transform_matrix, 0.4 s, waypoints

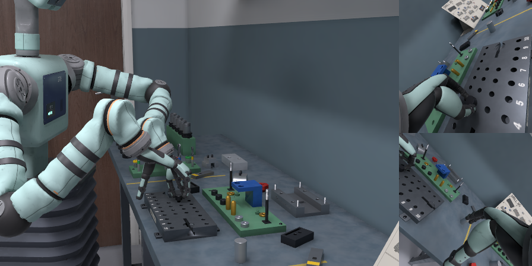R 423 -323 157, 0 0 -100, 96 26 0, 81, tips 13 -10 103, 18 89 104, 3 90 105. L 433 -19 51, -3 -4 -100, -98 21 2, 7, tips 13 -26 104, 13 -53 105, 5 -38 53. Base. Camera 550 -1332 500, -4 98 -20, 100 4 -1
right matrix: -0.263 0.965 0.001 0.423 0.965 0.263 -0.005 -0.323 -0.005 0.000 -1.000 0.157; gripper: 0.081; thumb: 0.013 -0.010 0.103; index: 0.018 0.089 0.104; middle: 0.003 0.090 0.105
left matrix: -0.207 -0.978 -0.035 0.433 -0.977 0.209 -0.044 -0.019 0.051 0.025 -0.998 0.051; gripper: 0.007; thumb: 0.013 -0.026 0.104; index: 0.013 -0.053 0.105; middle: 0.005 -0.038 0.053
base: 0.000 0.000 0.000

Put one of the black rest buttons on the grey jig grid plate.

left matrix: -0.208 -0.978 -0.034 0.433 -0.977 0.209 -0.044 -0.018 0.050 0.024 -0.998 0.044; gripper: 0.000; thumb: 0.014 -0.036 0.101; index: 0.014 -0.044 0.102; middle: 0.005 -0.037 0.054
